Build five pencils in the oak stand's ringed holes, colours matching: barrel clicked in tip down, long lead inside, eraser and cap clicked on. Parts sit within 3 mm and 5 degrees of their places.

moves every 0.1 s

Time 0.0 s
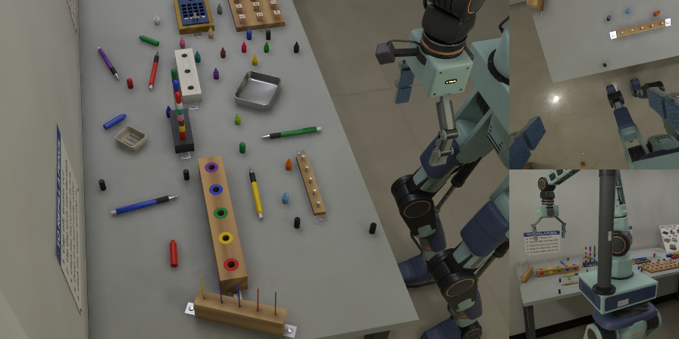C549 R569698446500600499477500597138e630600503

R500500500500500500460
R493495503502496500460
R483486508506489500460
R473491512508486500460
R467505515508485500460
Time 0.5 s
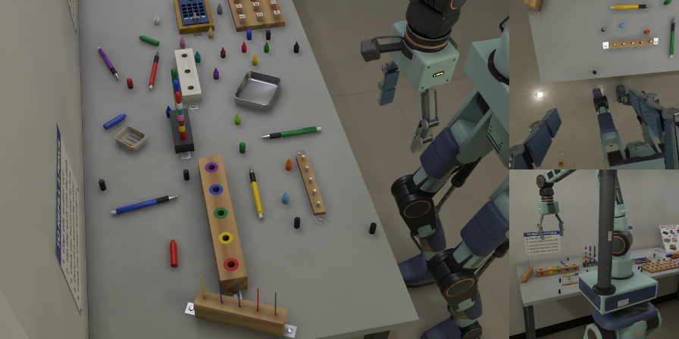C549 R561695450499600508461492592094e627601499

R466517515508484500460
R466522515509484500460
R468524514509485499460
R469525514509485499469
R470526514509485499500
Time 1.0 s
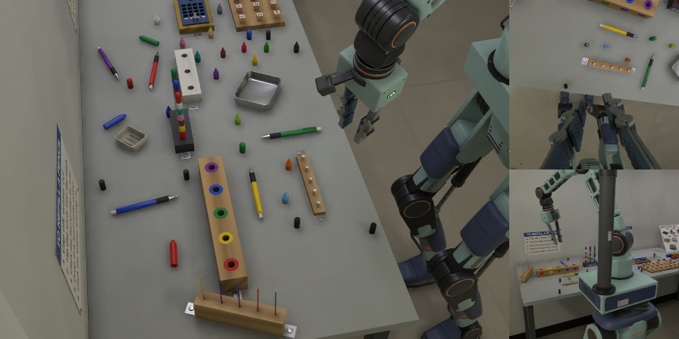C549 R543708459497597524436480574026e615608488

R471527514509484498500
R471528513509484497500
R472529512509485497500
R473529512509486497500
R473530512509485496500
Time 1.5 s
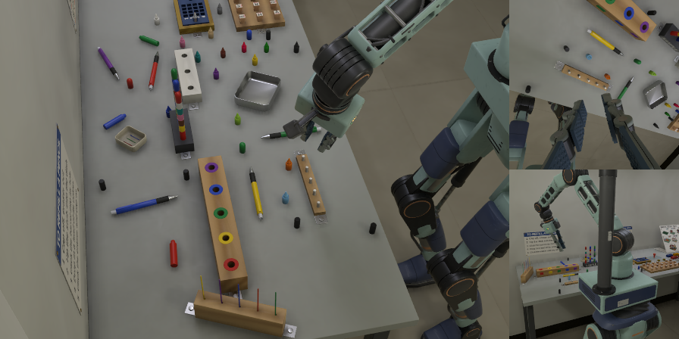C549 R527723466495592539417475549026e601619478

R473531512509485495500
R474532512509486495500
R476532511509486495500
R477533511509486494500
R477534510509486494500
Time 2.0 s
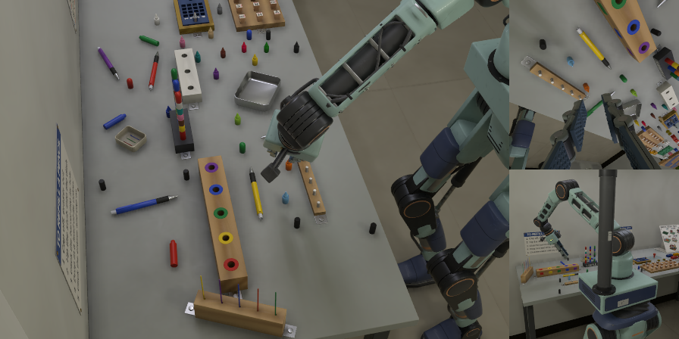C549 R514741472494584553404480520026e587635470

R478534510509487494500
R480535509509487493500
R482536508509487493500
R485537507509488493500
R488537505509488492500
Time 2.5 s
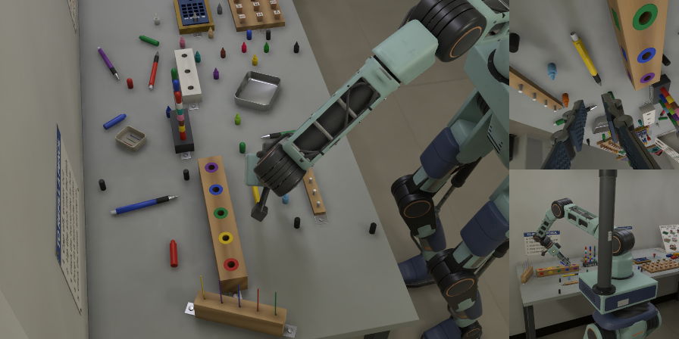C549 R504761477491575566400493495026e576657465

R492533504508490493500
R496526502505493496500
R499517500502496498500
R500506500
R500501500
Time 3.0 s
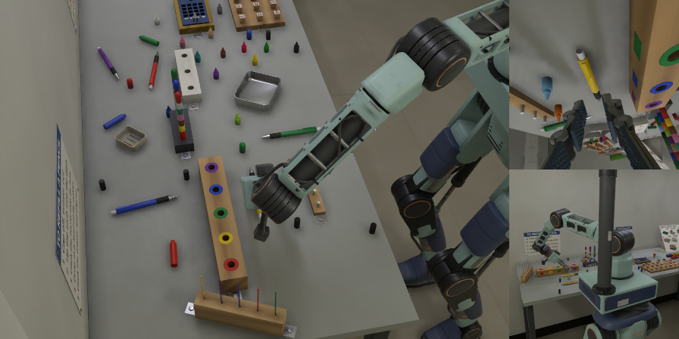C549 R502771478490571570401500486026e573671463

hold
hold
R499504500
R497511501
R497516501
R499518501
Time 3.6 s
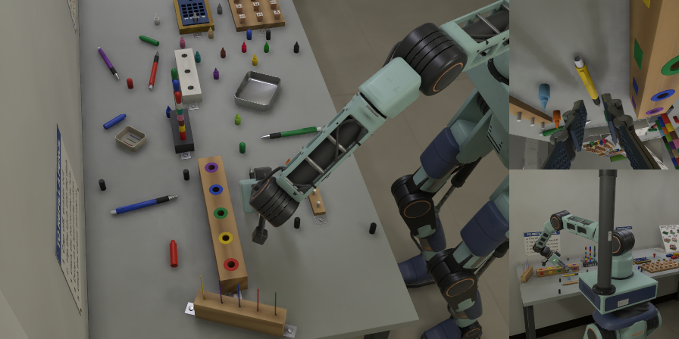C549 R502774478490571570401500486026e572675463

R500515500500499500500
R500511500
R500506499
hold
hold
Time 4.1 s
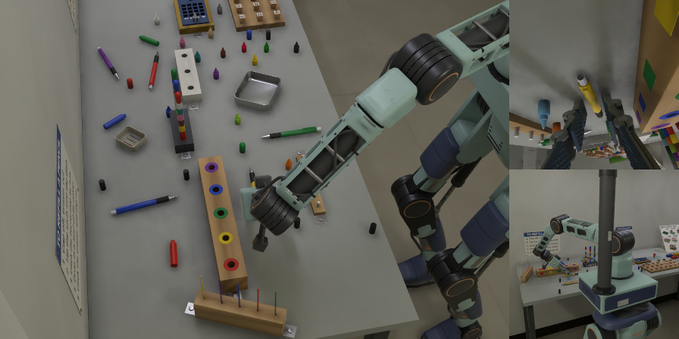C549 R502780478489571570401500485026e571679462

R500500500500500500474
hold
hold
hold
hold
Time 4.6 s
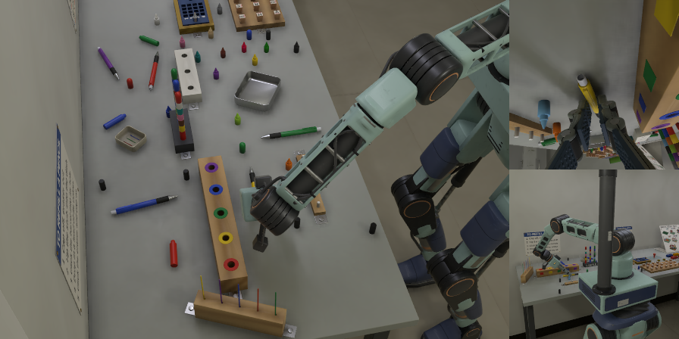C549 R502780478489571570401500485012e571679462

hold
hold
hold
R504488493497500500500
R508476483493500499500
R515472469488500498500
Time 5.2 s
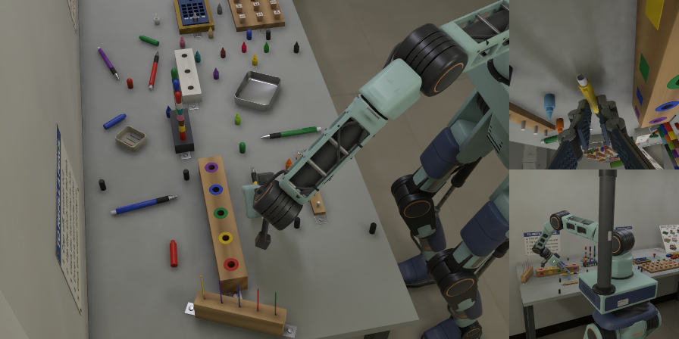C549 R503775474489574566401499484012e573671462

R520477460485500496500
R523480455485500496500
R524481452484501496500
R524482452483501496500
R523483452483500496500e510474506
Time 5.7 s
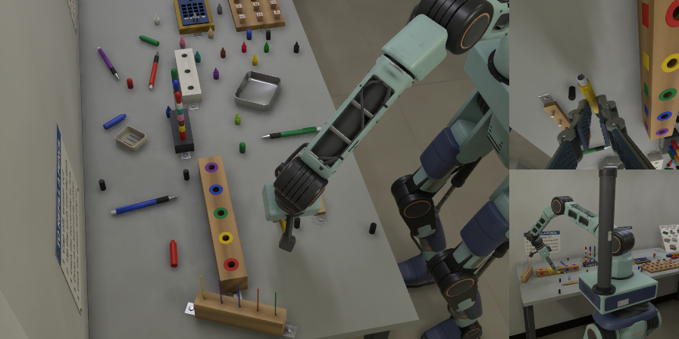C549 R515764450494591541401501484012e578652465

R523484454484500497500
R524485452484500497500
R524485452483500496500
R524485451483500496500
R524485452483500497500
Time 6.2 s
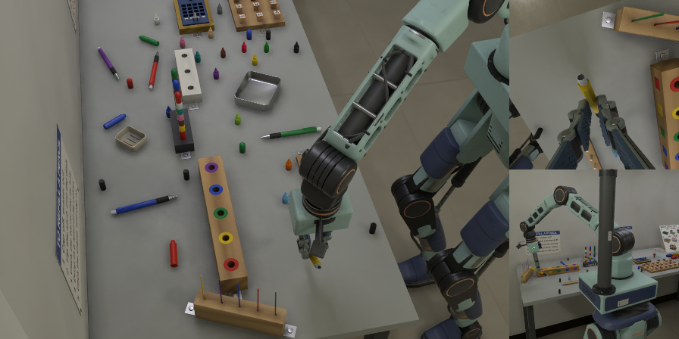C549 R528755423499599512401501484012e583642468

R524486452483499497500
R524486452483499496500
R524487452484500496500
R523488452484500497500
R524487451483500497500
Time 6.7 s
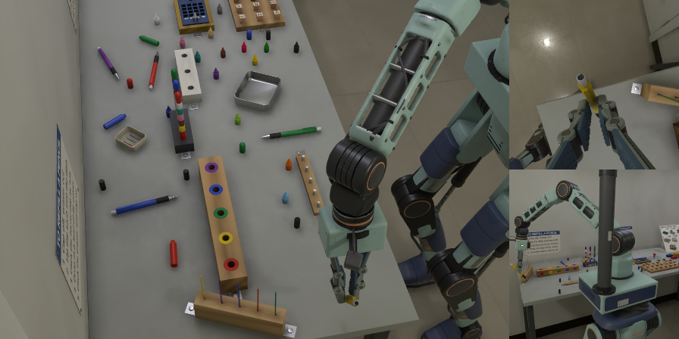C549 R541748397504598482402501482012e584637471

R524488451483500497500
R524489451483500497500
R523491453484500497500
R521493458485500497500
R512496475490499498500
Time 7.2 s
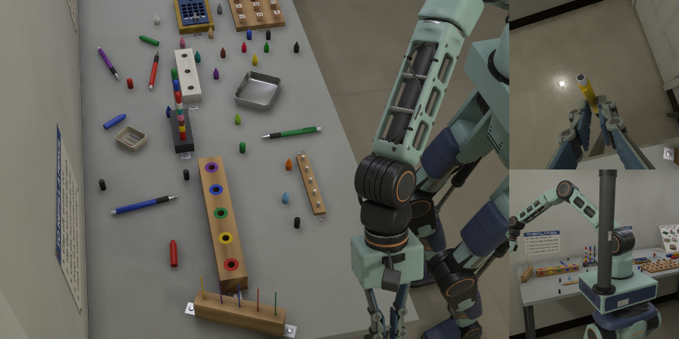C549 R554742371509588454402501482012e583638471

R503499492
R500500500499500500500
hold
hold
hold
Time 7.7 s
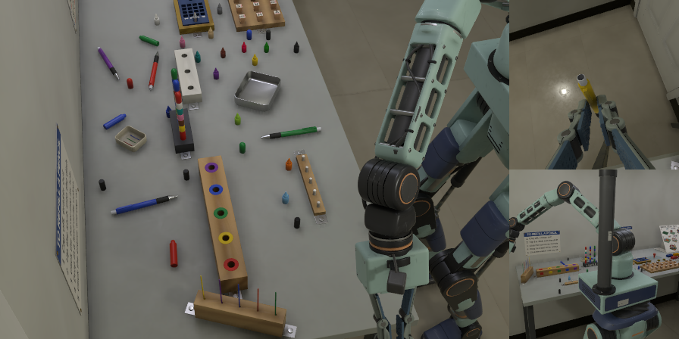C549 R555741369510586451402501482012e582638472

hold
R500501500
B501497500
B503494500
B504491500
B505489500
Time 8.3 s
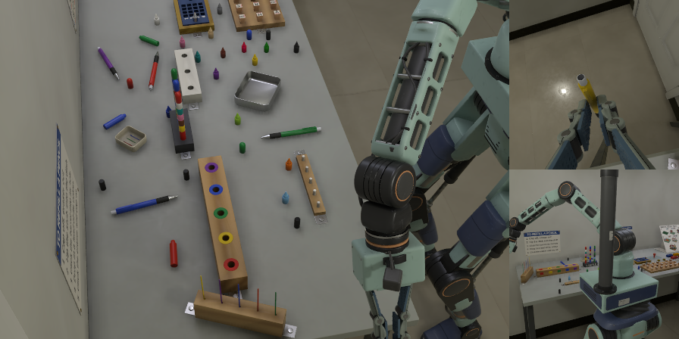C549 R553742371510587451402500482012e581639474

B506486500
B508483500
B509481500
B510478500
B511476500
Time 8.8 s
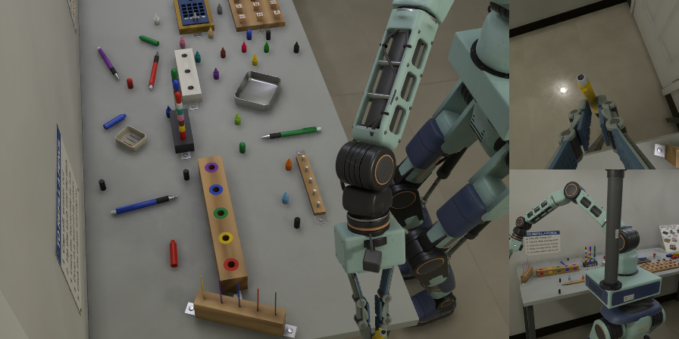C549 R547742379510587451402500482012e574639482

B512474500
B513472500
B514469500
B515467500
B516466500
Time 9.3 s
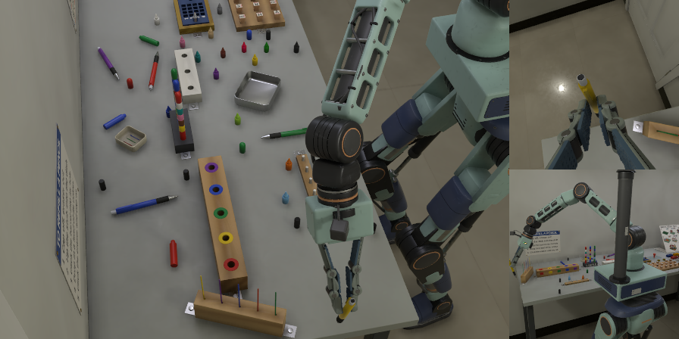C549 R536742393510587451402500482012e563639496

B517465500
B517464500
B517462500
B517461500
B518462500
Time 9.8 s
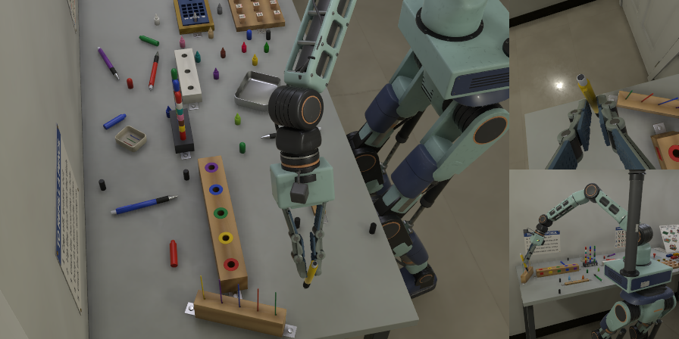C549 R522742410510586451402501482012e549639513

B518462500
B518461500
B518460500
B518460500
B518462500
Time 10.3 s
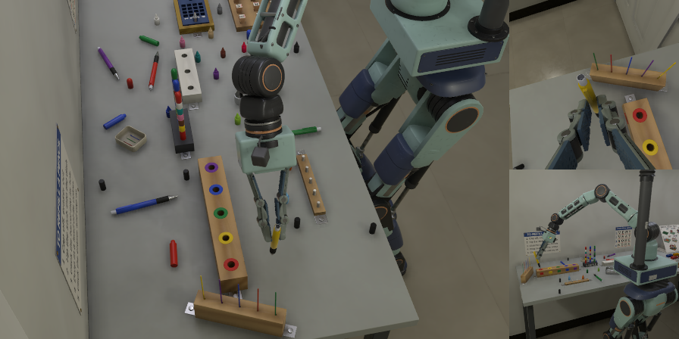C549 R507742429510586451402501482012e534639532

B517463500
B517463500
B517464500
B516465500
B515467500
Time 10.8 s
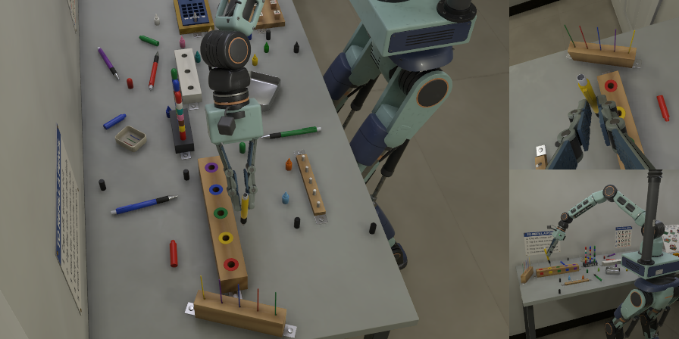C549 R494741445510586451402501482012e521639549

B514468500
B514470500
B513473500
B512475500
B511476500
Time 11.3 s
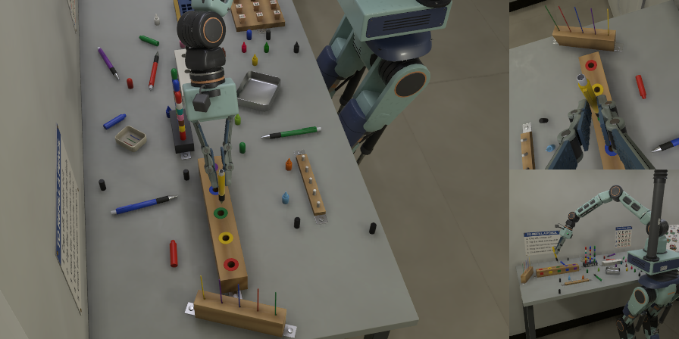C549 R482742460510586451402501482012e510639563

B510479500
B508482500
B507484500
B506486500
B505490500
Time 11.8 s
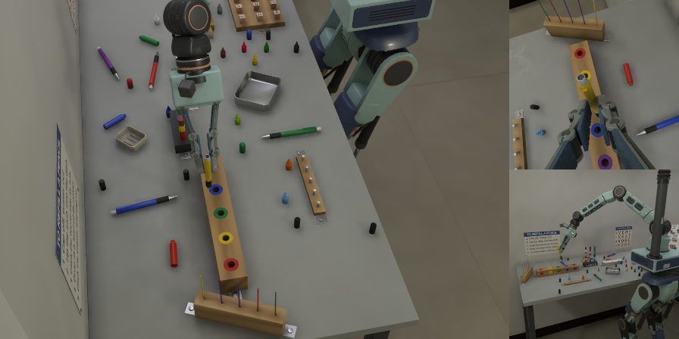C549 R476741468510586451402501482012e503639572

B503493500
B502496500
hold
hold
hold
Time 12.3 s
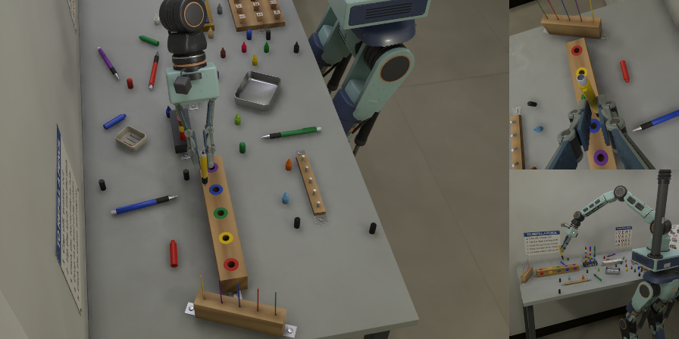C549 R474742470510586451402501482012e502639573

hold
hold
R508496485495500499500
R516493470491500498500
R519495463489500498500
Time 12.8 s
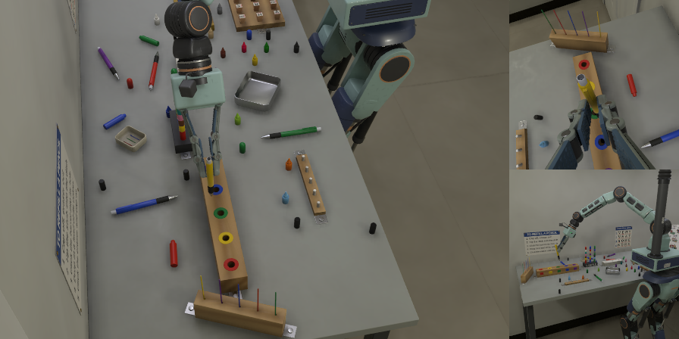C549 R478740461511582444402501482012e501640572

R519499462488499498500
R516505468489500498500
R513510475491500499500
R508514485493500499500
R503515493495500499500
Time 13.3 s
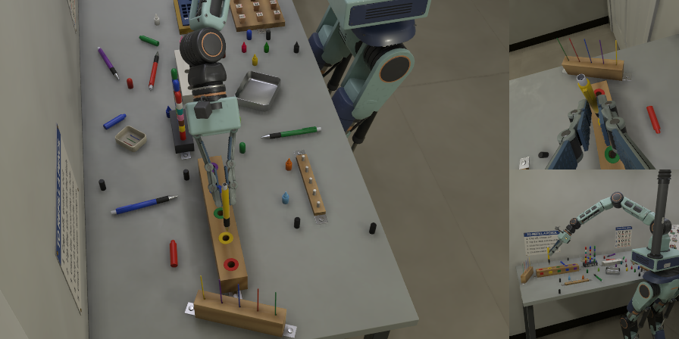C549 R485744448513572431402500481012e497650569

R501509498
R500503500
hold
hold
R498508502
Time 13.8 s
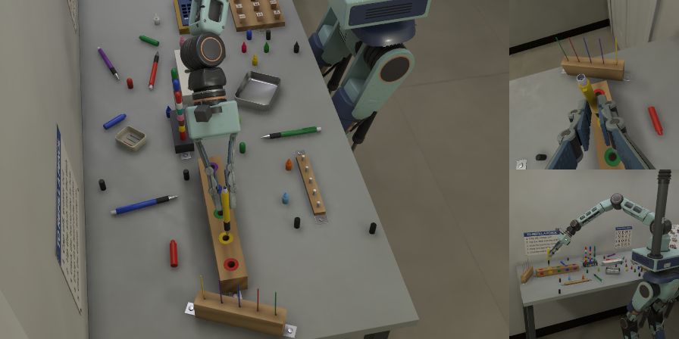C549 R485746448513571430402500481012e495653570

R497514503500500501500
R497516503
R499514502
R500514500
R500513500
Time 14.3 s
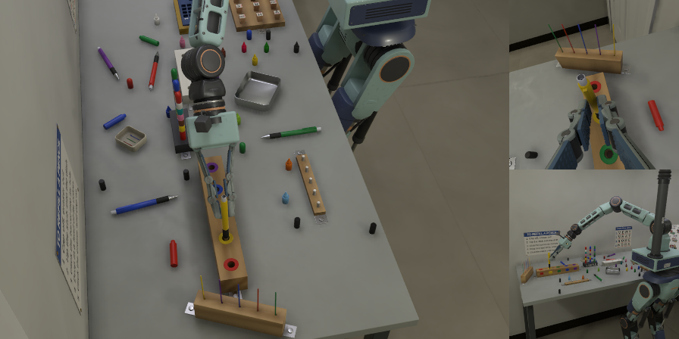C549 R484754449513571430402499481012e493658570

R500513500
R500514500
R500519500501500500500
R500520500
R500521501
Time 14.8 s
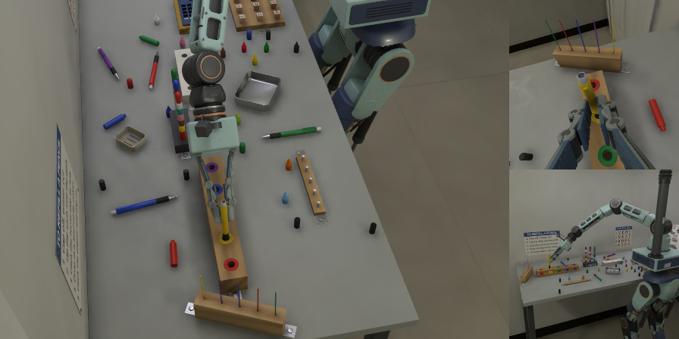C549 R484757448513569429402499481012e491662569

R501523501
R501523502
hold
hold
hold
R501521502
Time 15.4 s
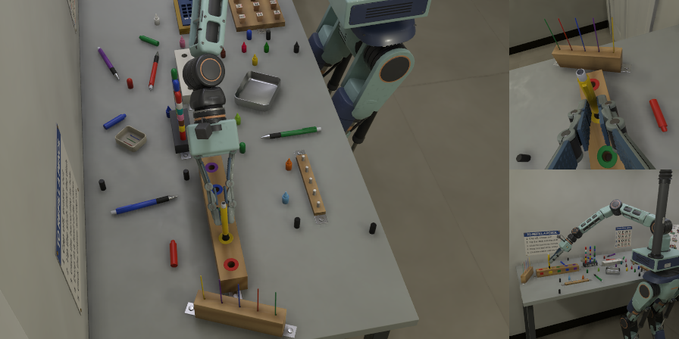C549 R484759448513568428402499481012e490664570

R501524502
hold
hold
hold
hold
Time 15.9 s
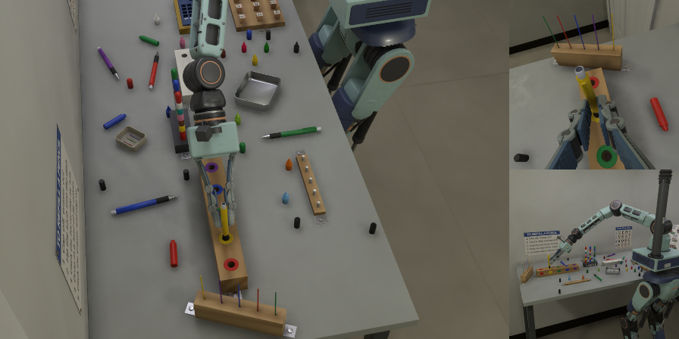C549 R484760448513568428402499481012e490665570

R501521502
R501524502
R501524502
hold
hold
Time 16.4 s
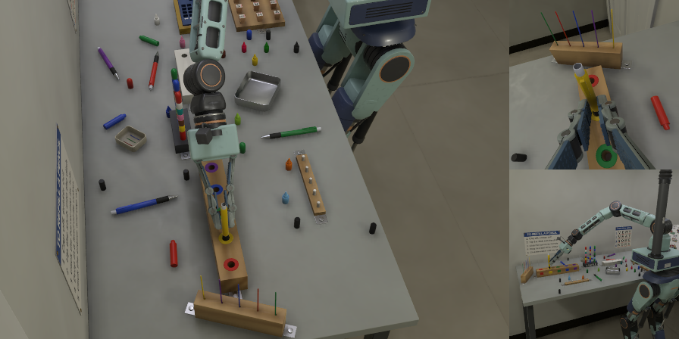C549 R484762448513568428402499481012e489666570

hold
R500509501
R500502500504500500512
R500500500
hold
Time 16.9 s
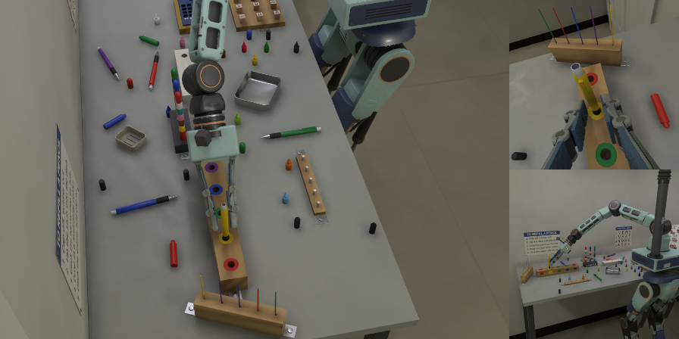C549 R484762448513570430402500481025e491665569

hold
R500498500
R500487499
R501475499
R501469498
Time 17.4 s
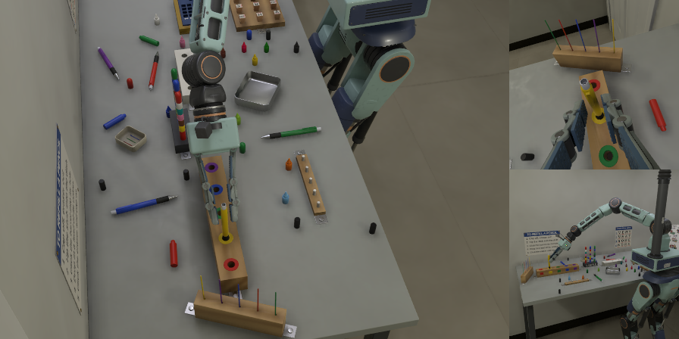C549 R484755448513571430402499481024e492660568

R500469497
R501470497
R501470497
R501470497
R500472498
